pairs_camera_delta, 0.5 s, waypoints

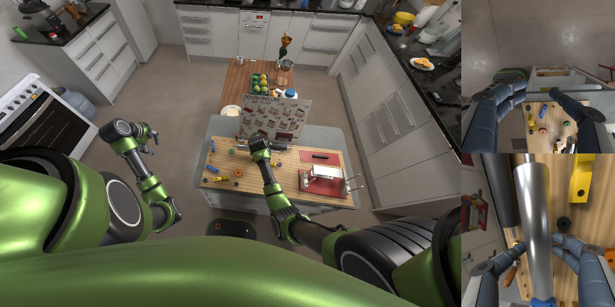R 145 -32 963, 3 31 95, -14 94 -31, 35, tips 0 -25 144, 12 26 146, -12 26 146. L -383 -33 769, 0 47 88, 27 -85 45, 35, tips 0 26 145, 12 -26 146, -12 -26 146. Base. Head 8 62. Camera 1825, 0 -47 -88

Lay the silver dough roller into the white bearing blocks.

R: position x=+102 y=-31 z=-41 rotation rx=-9.4 ry=+10.0 rz=+29.2 grip=-15 thumb thumb_x=+0 thumb_y=+33 thumb_z=-17 index index_x=+0 index_y=-29 index_z=-11 middle middle_x=+0 middle_y=-29 middle_z=-11 | L: position x=+0 y=+0 z=+0 grip=+1 thumb thumb_x=+0 thumb_y=+0 thumb_z=+0 index index_x=+0 index_y=+0 index_z=+0 middle middle_x=+0 middle_y=+0 middle_z=+0 | base forward=+0 left=+0 turn_left=+0.0
